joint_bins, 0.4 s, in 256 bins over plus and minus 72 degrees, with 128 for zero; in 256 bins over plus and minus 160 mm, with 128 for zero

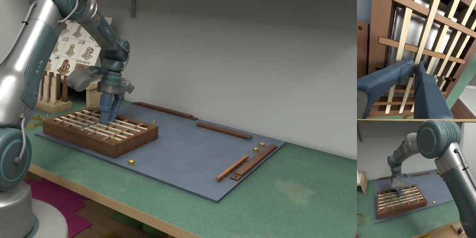R joints -18 36 86 3 69 -74, 561 186 53, -21 -1 -98, -98 0 21, 9. Torso joints 78. Base. Camera -371 -696 506, 80 51 -32, 55 -83 6

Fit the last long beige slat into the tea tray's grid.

128 128 128 128 128 128 67 128 128 128 128
